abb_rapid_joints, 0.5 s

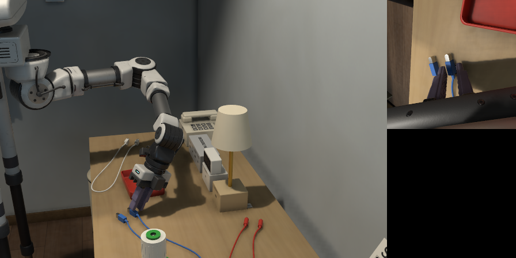R joints -24 91 105 115 68 74 -23, 513 -246 779, -45 -6 -89, 77 48 -42, 18. Torso joints 590. Base. Camera 418 -1404 1494, 20 90 -38, 98 -22 0
MoveAbsJ [-24.4,90.8,104.6,114.7,68.0,73.9,-23.3], vmax, fine, tool0;
g_MoveTo 18.4;
Set_torso [589.8];
Set_base [0.0,0.0,0.0];

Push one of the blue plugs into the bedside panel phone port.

MoveAbsJ [-24.3,90.5,105.1,114.5,68.4,73.6,-23.2], vmax, fine, tool0;
